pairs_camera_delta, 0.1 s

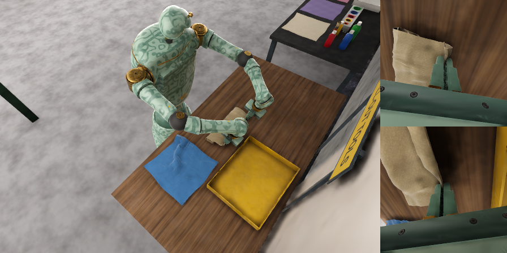R 206 85 1214, -14 39 91, 74 65 -17, 2. L 353 -59 1300, -16 41 90, 73 66 -17, 3. Base. Camera 1106, -5 -55 -83

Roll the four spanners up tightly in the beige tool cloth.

R: position x=+6 y=+11 z=+8 rotation rx=+0.3 ry=-0.7 rz=-0.2 grip=+22 | L: position x=+6 y=+11 z=+9 rotation rx=+0.5 ry=+0.2 rz=-0.1 grip=+21 | base forward=+0 left=+0 turn_left=+0.0
